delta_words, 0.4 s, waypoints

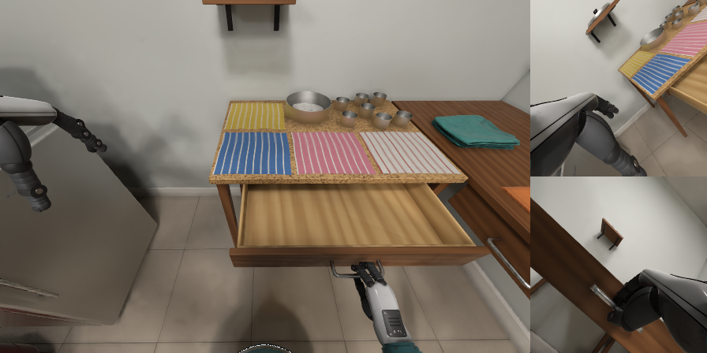R 227 499 136, -1 64 77, -1 -77 64, 7, tips 14 36 124, 21 59 125, 4 58 124. L -288 196 197, 0 100 0, 0 0 -100, 96, tips 15 12 123, 21 -106 124, 4 -106 125. Base. Head 0 47. Camera 1203, 0 73 68, 100 0 0

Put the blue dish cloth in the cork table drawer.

R up 17 near 20 tipaway 0 open 17t500492500i500507500m500508501 L right 0 B500500500 E500501
